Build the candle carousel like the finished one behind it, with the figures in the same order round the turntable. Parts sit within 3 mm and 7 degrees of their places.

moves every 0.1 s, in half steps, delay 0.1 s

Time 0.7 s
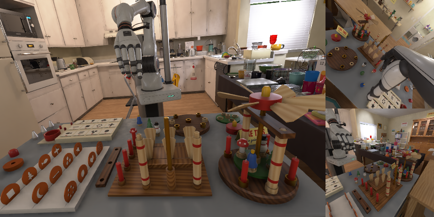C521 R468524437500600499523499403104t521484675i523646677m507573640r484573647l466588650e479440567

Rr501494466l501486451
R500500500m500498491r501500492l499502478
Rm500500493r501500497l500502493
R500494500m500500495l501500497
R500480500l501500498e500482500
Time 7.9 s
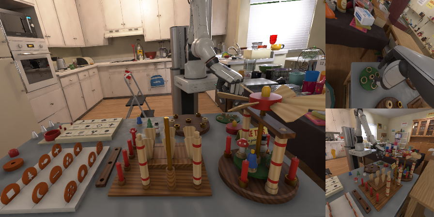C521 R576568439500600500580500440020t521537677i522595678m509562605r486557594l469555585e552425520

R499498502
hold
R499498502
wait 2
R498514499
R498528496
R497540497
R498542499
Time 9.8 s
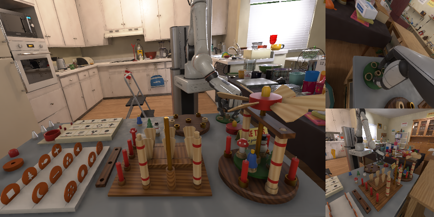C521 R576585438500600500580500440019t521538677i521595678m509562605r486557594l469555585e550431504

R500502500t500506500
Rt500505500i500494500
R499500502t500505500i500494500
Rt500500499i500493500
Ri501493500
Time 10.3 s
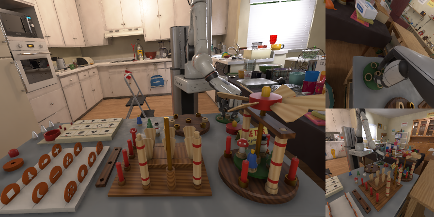C521 R576585438500600500580500440010t521544677i522588679m509562605r486557594l469555585e550431504

Rt500499500i501493500
Rt500499500i501492499
Ri501492499
Rt500504499i501494498l501500499
Rt501511498i502491497m500500497r500500497l501500497
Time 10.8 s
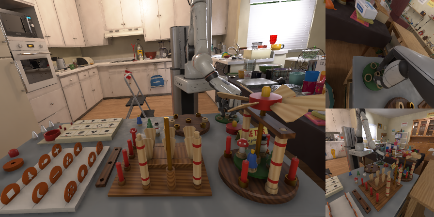C521 R576585438500600500580500440009t521541677i523581679m509562605r486557594l470555585e550431504

Rt501517496i502487495m500499495r500500496l501501496
R500500503t501517495i502486495r500500496
R500496503t501517495i502485495m500500495r500500496l501501496
R499480502500498500500m500500495r500500496
R496460499500496500500t502515496r500500496l501501497
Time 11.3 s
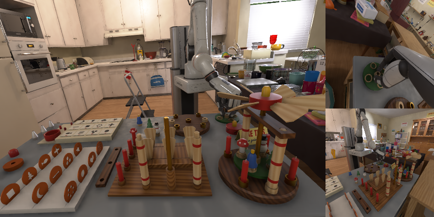C521 R576583438500600500580500440006t520544676i523581678m509562598r486557588l470557579e550430506

R480444493498490499500t503515496m500500496r500501496l500501497
R457440489500482500500m500500496r500501496l500501497
R428450482500474500500
R408462478503468500500m500500496r499501496l500501497
R409476479503468500500
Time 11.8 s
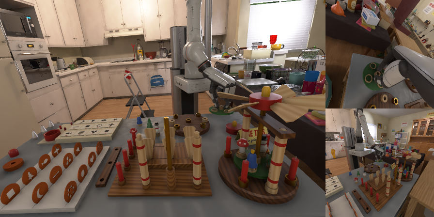C521 R561570435500600499590499457006t520544676i523581678m509562593r486558582l470558575e546428511

R425490482503474500500m500501497r499502498l500501498
R445496487502480501500
R457498489502484501500t503516496m500502498r500502499
R451498489502482501500
R435498486502478501500
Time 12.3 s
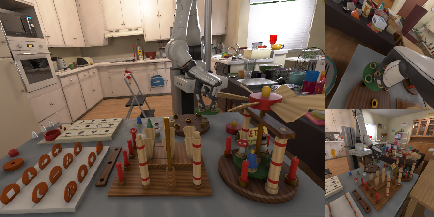C521 R545568431501600499597499476007t521544676i523581678m509564589r486560580l469559573e538433504

R419498480502474501500
R411500477502472501500
R424506481502480501500
R444510488502488501500
R473516495502494501500
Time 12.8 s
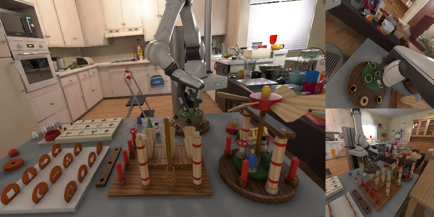C521 R525569426501600500600499496007t521544676i523581678m509564589r486561580l469559573e528441494

R490520499
R500514500
R502504501499500502500
hold
hold
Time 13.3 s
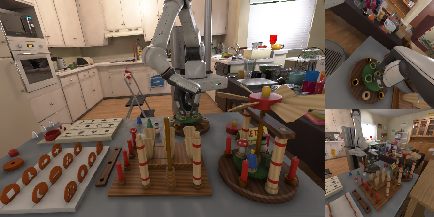C521 R524572426500600500600500497007t521544676i523581678m509564589r486561580l469559573e527443492

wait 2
R502500501500504500500
R502502501501508498500
R500504503500510497500t504516496
R500506503500508497500
R502506501500504497500
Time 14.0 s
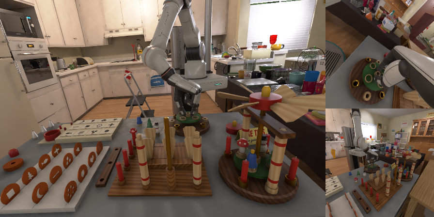C521 R524573426502600500600498491007t521544676i523581678m509564589r486561580l469559573e527443492

R502506501
R502506501
R502506501
R500504503
R502498501
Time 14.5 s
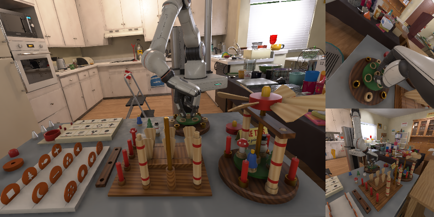C521 R525575426503600501599497490007t522544676i523581678m509564589r486561580l469559573e526444492

R500498503
hold
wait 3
Rt502515496i502486495
R500500500t501507498i501493498
Rt500499500i500501500
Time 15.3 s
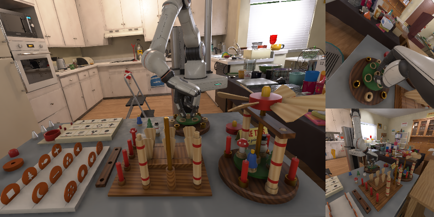C521 R524575426503600500599497490007t522544676i523581679m509564589r486561580l469559573e526444492

hold
Rt500499500i500502500
Rt501498500i500502500
R500496503t500496500i499503500
R500482503t500490500i498513499m500500503r500498505l500500503
R500468503t500491500i499513499m500498510l500499505
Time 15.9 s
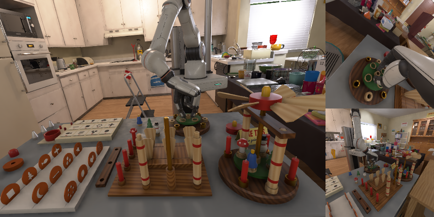C521 R524575426502600500599498490014t522540676i522585679m509564589r486560580l469559573e526443492

R502464501t500496500m500499507r500496507l502496506
R502470501t500502500i500503500m499499510r500499508l501497507
R499480502t500504500m499499507r500499506l500500504
Rm500499507r500501505l500500504
Rm500500503r500500503
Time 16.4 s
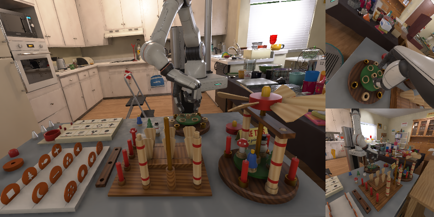C521 R524568426502600500599498490022t522536676i522597678m509561602r486557591l469557582e528441495

R502500501m500501502
Ri500499500l501500501
hold
Rm500500501l500500501
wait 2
Rt500499501i500502501m500500502
Rt499488503i501515503m499500512
Rt499469503i505533503m497518547
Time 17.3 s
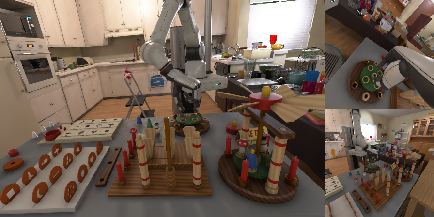C521 R524568426503600500599497490023t522536677i522599679m509561607r486557594l470556585e528441495

Rt500461500i506537500m496557566
Rt501461496i507530497m498575556
R502498501i508520495m503561523
Rt500488497i506511497m504533502
Rm503517499
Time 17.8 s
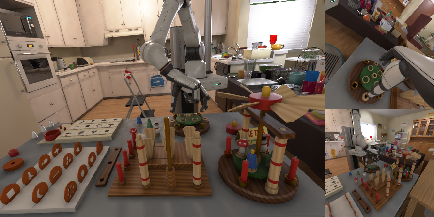C521 R524568426503600500599497490133t522486676i532645678m508637679r486557594l470556585e528441495

hold
hold
R487496494500508500500t500505501i500491501m500490500
R470492482500516500500t500511501i500485501m500488500
R453486472500528500500t500513501i500486501m500489500
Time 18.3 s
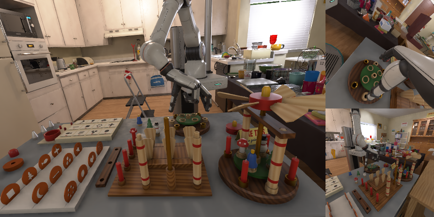C521 R522567424503600500599498486134t521488676i534643678m509643678r486557594l470556585e526441495

R442484465499538502500t500513500i500488500m500490500
R438482462497546500500t500512500i500488500m500488500
R439482460497552500500t500512500i500489500m500488500
R438482462497556500500t500513500i500488500m500488500
R441482464497556503500t500512500i500488500m500488500
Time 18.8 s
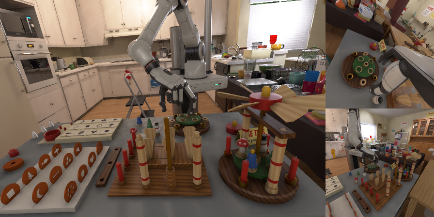C521 R506564414503600500585497448094t521508677i534622678m509625678r486557594l470556585e521442497

R444482464497556503500t500510500i500488500m500488500
R444480464496556502500t500510500i500488500m500488500
R445482465495556503500t500510500i500488500m500488500
R445484465496556505500t500509500i500488500m500488500
R444482464497558503500t500509500i500487500m500488500
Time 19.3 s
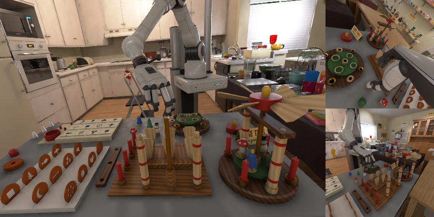C521 R490559404503600497546496412057t521525677i534602678m509605678r486557594l470556585e521439501

R441482461497558503500t500510500i500494500m500487500
R439482460497554503500t500510500i500494500m500494500
R439484460496550505500t500511500m500495500
R444488464496544505500t500501499i500496499m500498499
R450490466497536503500t500505499i499495499m500494499r500500497l501500498
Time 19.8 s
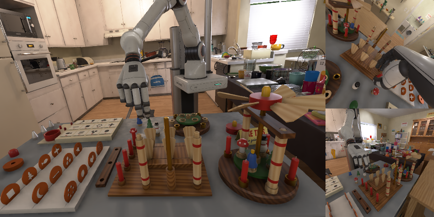C521 R473556393501600496497496400030t522540677i534591678m509592678r486557594l470556585e521440500

R463494473497524503500t500503500i500499500m500499500r500500501l501500500
R475502480499514504500t500505500i500499500m500499500r499500500l500500499
R489508491499506504500t500499500i500502500m500502500r500500502l500500501
R497510497t499500500m500501500
hold
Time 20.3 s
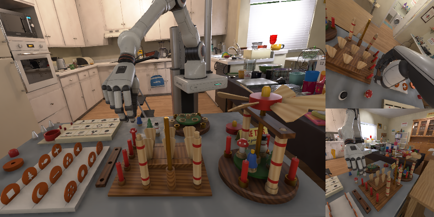C521 R465556387499600495481495402026t522542676i533589678m509590678r486557594l470556584e520443497

hold
hold
R503498503
R503500503
R503512500
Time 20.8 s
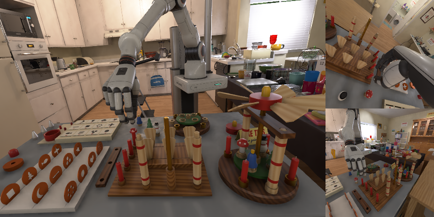C521 R466557388499600495481495402026t521543676i533590678m509590678r486557594l470556584e520443497

R503526497498502499500
R503538497
R501542498500500500500
R501544498
R501540498
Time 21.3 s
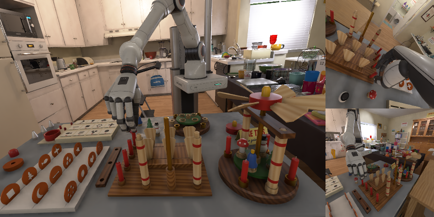C521 R466568386499600495481495402026t521543676i533590678m509590678r486557594l470556584e517447493

R502534501
R502526501
R500512500
hold
hold
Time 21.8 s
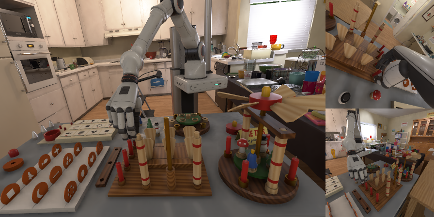C521 R466574386499600495481495402026t521543676i533590678m509590678r486557594l470556584e516450490

R503498503
Rt500502500i500499500m500498500
Rt500504500i500497500m500495500
R502498501
Rt500504500i500496500m500495500
Rt500503500i500496500m500495500
R500496503t500503500m500495500
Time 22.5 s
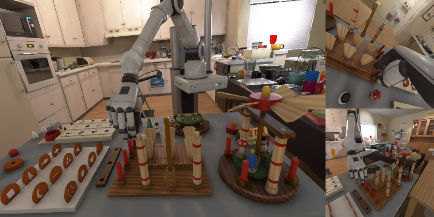C521 R466574386499600495481495402016t521547676i533586678m509584678r486557594l470556584e516450490

Rt500503500i500496500m500495500
Rt500503500i500496500m500495500
Rt500504500i500496500m500495500
Rt500504500i500496500m500495500
Rt500499500i500496500m500501500
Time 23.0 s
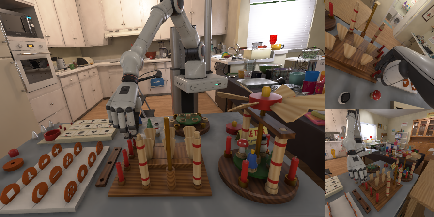C521 R466574386499600495481495402006t521551677i533580678m509577678r486557594l470556584e516450490

Ri500495500m500501499
Rt500505499i500500499m500497499r500500499
Rt501511497i500499499m499494498r500501497l500500498
R503496503r500500496l501500496
R503478503i499497499r500500496l501501496
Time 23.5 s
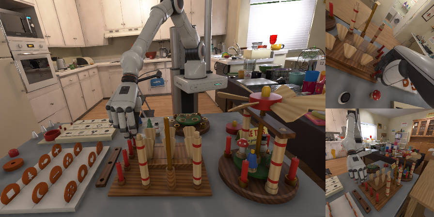C521 R466574386499600495481495402004t522553676i534579678m509576678r486558592l470556583e516450490

R503458503i498495498m500495498r500500496l501501496
R511440509500494500500t500508498r500500496l501501496
R527436521500488500500t500507498r499500496
R551436542500480500500t500508498r499501496l500501497
R576446562500472500500t501510497i499495498r500501496l500501497
